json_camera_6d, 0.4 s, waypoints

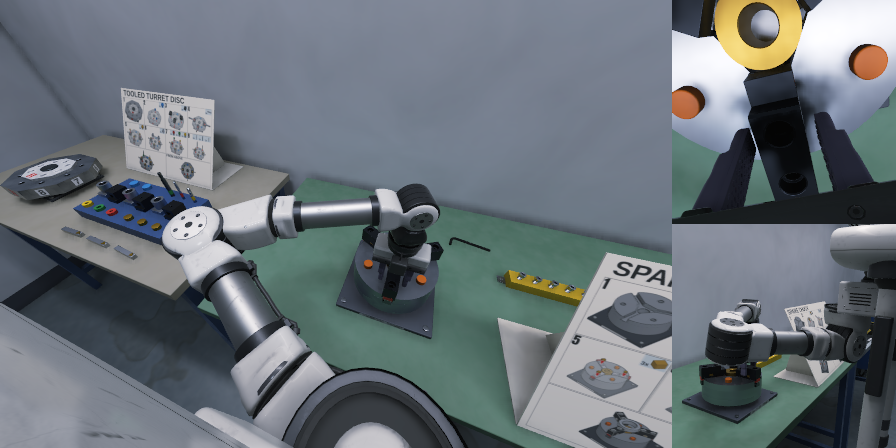R 140 130 547, 1 71 70, 94 24 -25, 47. Base. Camera 613, 0 -72 -70
{"arm": {"position": [0.140, 0.130, 0.547], "rotation": [0.345, -0.660, 0.668, 0.939, 0.238, -0.250], "gripper": 0.047}, "base": [0.000, 0.000, 0.000]}

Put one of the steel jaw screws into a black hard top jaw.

{"arm": {"position": [0.171, 0.093, 0.518], "rotation": [0.353, -0.657, 0.666, 0.936, 0.249, -0.250], "gripper": 0.052}, "base": [0.000, 0.000, 0.000]}
